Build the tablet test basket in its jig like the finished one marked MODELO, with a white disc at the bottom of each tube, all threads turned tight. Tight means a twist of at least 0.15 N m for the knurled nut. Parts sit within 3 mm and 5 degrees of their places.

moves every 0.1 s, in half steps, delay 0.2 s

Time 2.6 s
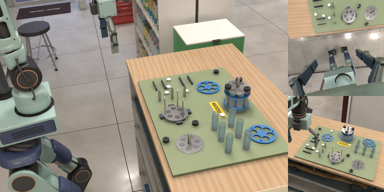C534 R459634537500600500533500406138e376556510

hold
R500496500
R500482500e500482500
R500466500e500464500
R500456500e500456500
R500448500e500458500
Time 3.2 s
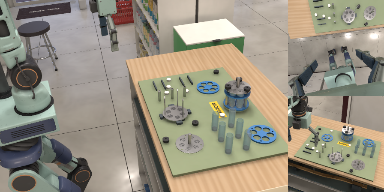C534 R459632537500600500533500406138e376555510

R500452500e500460500
R500460500e500460500
R500462500e500458500
R500460500e500458500
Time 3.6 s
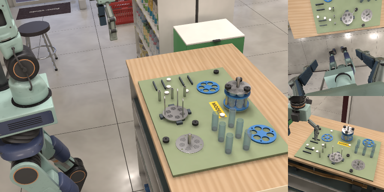C534 R459621537500600500533500406138e376545510

R500466500e500460500
R500480500e502468500
hold
hold
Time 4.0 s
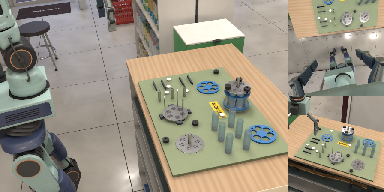C534 R459613537500600500533500406138e376536510

hold
hold
hold
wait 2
Re504500488
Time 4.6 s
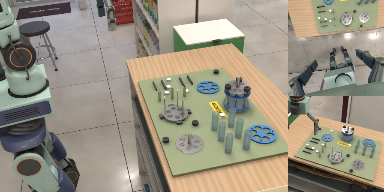C534 R459613537500600500533500406138e376535510

hold
Re506500482
hold
hold
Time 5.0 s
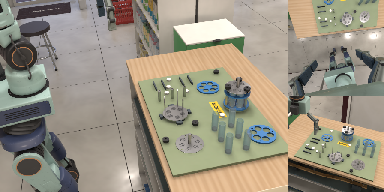C534 R459613537500600500533500406138e376535509

hold
hold
B502499499
B508494495
B518486489
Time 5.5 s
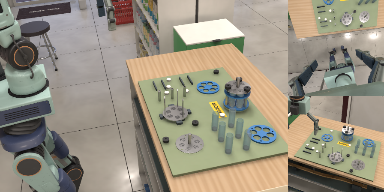C534 R459613537500600500533500406138e377535507

B527478482
B535472478
B539468475
R502500500 B539468475
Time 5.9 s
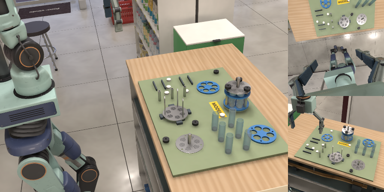C534 R468613532500600500531500405138e385535504

B537470476
B532475480
B524481484
B513489491
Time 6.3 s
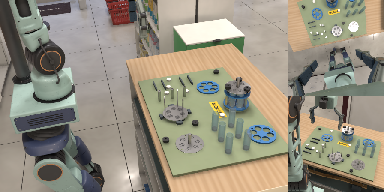C534 R490613517500600500523500403138e405535496

hold
hold
hold
hold
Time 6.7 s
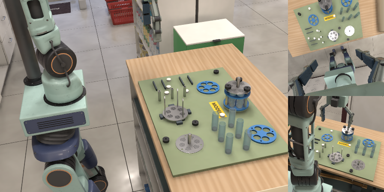C534 R499613510499600500520500402138e413535492

hold
hold
R502510514500500500496
R508522527500500500486
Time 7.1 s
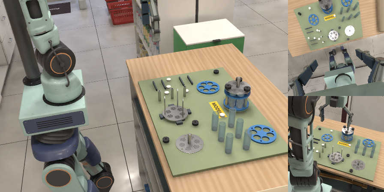C534 R498613510500600500520500402138e412535492

R512540545
R516558558500498500485
R517570566
R518574568500500498483
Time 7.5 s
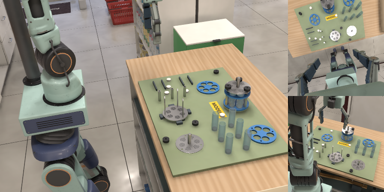C534 R499616514500600500520500402124e415534494

R516574568502500498500
R516576568502498500483
R518574568
R518576570502498498483
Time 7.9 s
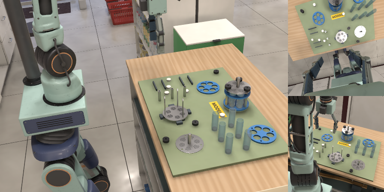C534 R503634531499600499521500402102e425535502

R518576568
R517576566502500498483
R519576566
R518576568502498500483
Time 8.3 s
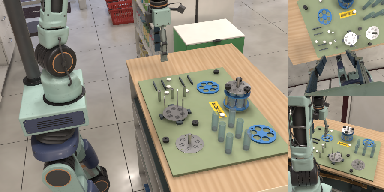C534 R506648544499600499522500403080e438537513

R515576566
R518578568502498498484
R517578566
R515578565500500498485
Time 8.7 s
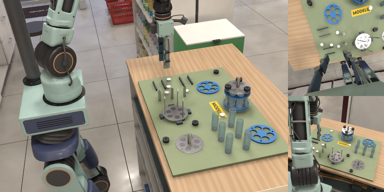C534 R510665559499600500523500403057e450544525

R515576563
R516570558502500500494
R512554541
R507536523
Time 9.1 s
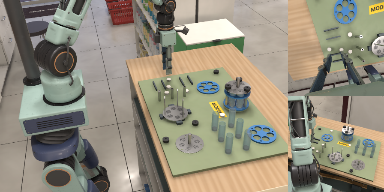C534 R513685574500600499523499403036e460555539

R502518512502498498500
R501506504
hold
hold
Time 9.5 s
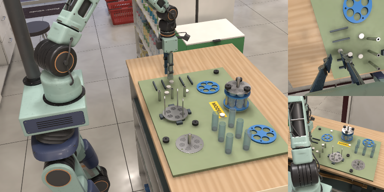C534 R515694581500600499524500403035e465562544

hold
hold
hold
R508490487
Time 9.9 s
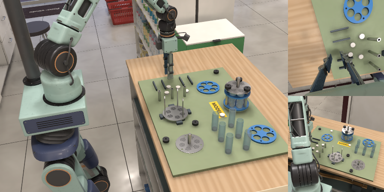C534 R515694581500600500524500403035e464562544

R516482471
R527486450
R533498437
R529510445
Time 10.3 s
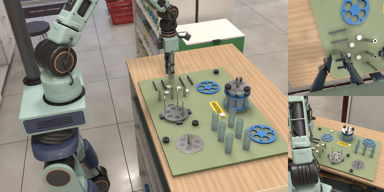C534 R517692578500600500524500403035e465560542

R517516465
R506512485
R501506496
hold
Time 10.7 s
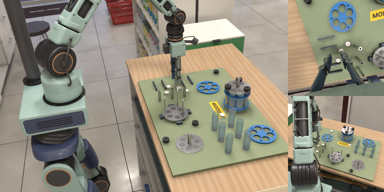C534 R522693567500600500524500403035e469560537

hold
hold
R502496498500506500500e493498507
R505492493500514500500
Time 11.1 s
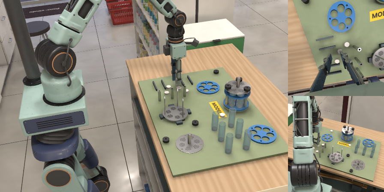C534 R523694566500600500524500403035e469560537

R508492485500520500500
R509496479500524500500
R507504481500522500500
R507508489500516500500
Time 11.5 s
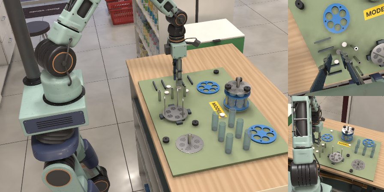C534 R524692564500600500513500401035e468560538

R503508495
R502504498500502500500
hold
hold
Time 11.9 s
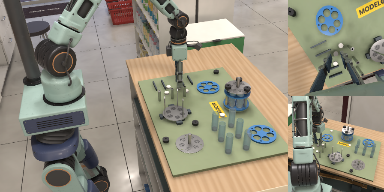C534 R525694562500600500503500400035e469560538

hold
R500512500
R500524500
R500528500
R498520500
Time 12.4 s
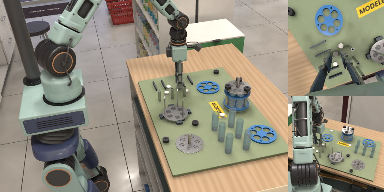C534 R525695562500600500503500400035e469561538

R500510502
hold
R500500500
R498500500500500500478
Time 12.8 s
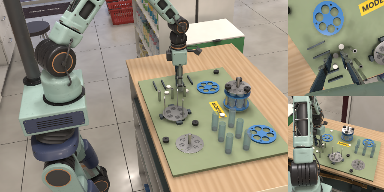C534 R525699562500600500503500400035e471563539

R500500500
R500500500
hold
hold
hold
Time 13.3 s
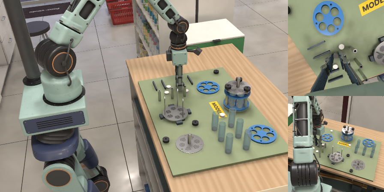C534 R525699562500600500503500400019e471563539

R500500500500500500492
hold
hold
R500496500
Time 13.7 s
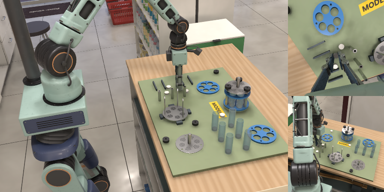C534 R525699562500600500503500400018e471563539

R500488498
R499470494
R498450486
R495434466
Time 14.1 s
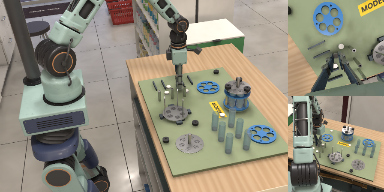C534 R525697562500600500503500400018e471563539

R494428444
R492432426
R490438417
R487446411
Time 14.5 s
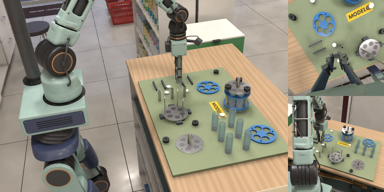C534 R524683553501600500503500400018e464554532

R489454407
R488462403498502500500
R488470403
R488480403
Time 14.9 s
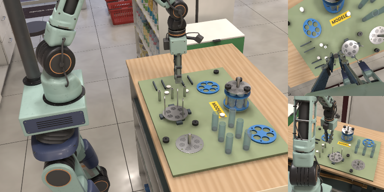C534 R521672533501600501503501400018e456545519

R489492407
R492512430
R496532456
R497560478
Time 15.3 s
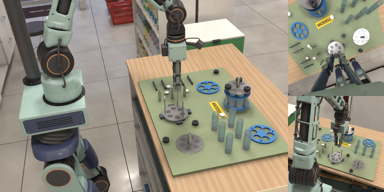C534 R519668514501600500502500400018e451541510

R499576494
R502578502
R500570502500500500500
R500550500
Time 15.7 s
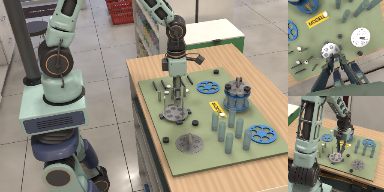C534 R518682508500600500502500400018e459545510

R500526500
R500510500
hold
R500502500
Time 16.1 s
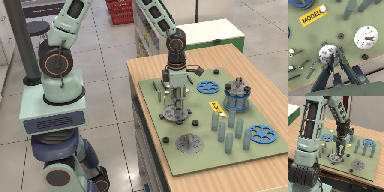C534 R518691508500600500502500400018e467550512

hold
hold
hold
R500510500
R500522500
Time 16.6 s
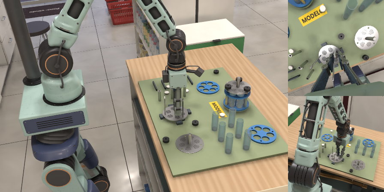C534 R518692508500600500502500400018e467550512

R500524500
R500518500
R500508500
R500504500500500500510
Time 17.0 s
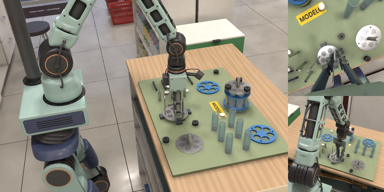C534 R518695508500600500502500400018e470552512

hold
hold
hold
hold
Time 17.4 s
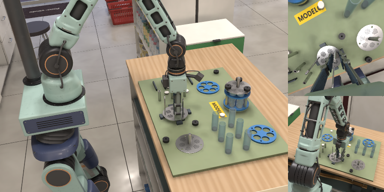C534 R518696508500600500502500400025e471552512

hold
R500484500
R500464500500498500500
R491442505500490500500
R484426512500482502500
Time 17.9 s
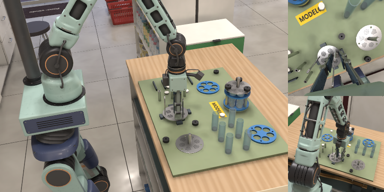C534 R519694508500600500503500400028e470552512

R486418528500474502500
R497420547500472500503
R510432569500472500500
R522452584498472502500
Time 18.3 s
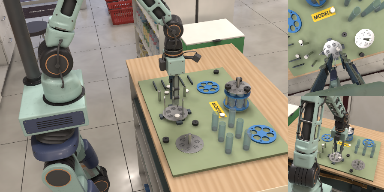C534 R516678513500600500518500402028e458544510

R531478593498470502500
R538500596500470502500
R539518593502472500500
R541532589502472500503e547538546
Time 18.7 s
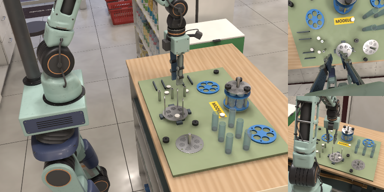C534 R521669531499600499539499408031e454543514

R540548581502472500500
R536562572502472500500
R527574549502476498500
R516578528502482498500
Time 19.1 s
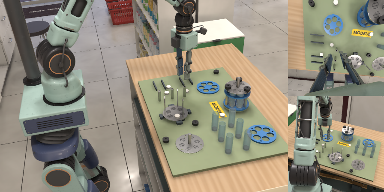C534 R530677550499600499557500418031e465551523

R506564511
R502542502
R500520498
hold
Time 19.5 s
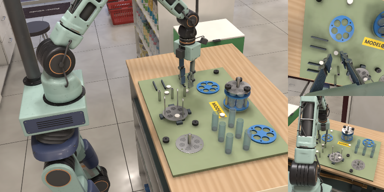C534 R532692555499600499566500425034e474561529

hold
R500500500
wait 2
R500514500500496500500
R500526500500492500500
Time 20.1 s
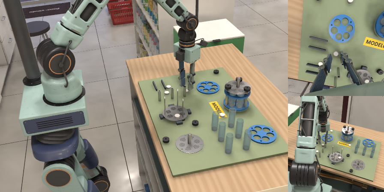C534 R532694555499600500566500425034e475562530

R500526500
R498520500500498500500
hold
hold
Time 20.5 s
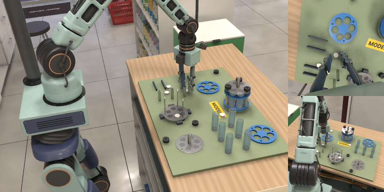C534 R533697555499600500568500427034e477564530

R502500500
R500500500500500500478
R500500500
hold
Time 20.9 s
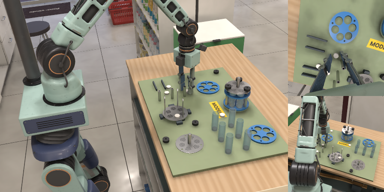C534 R532699555499600500568500427034e478565530

hold
hold
hold
R500500500500500500492
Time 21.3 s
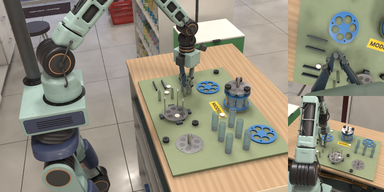C534 R532699555499600500568500427018e478565530

hold
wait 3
R500496500
R500490500
R502472500500496500500
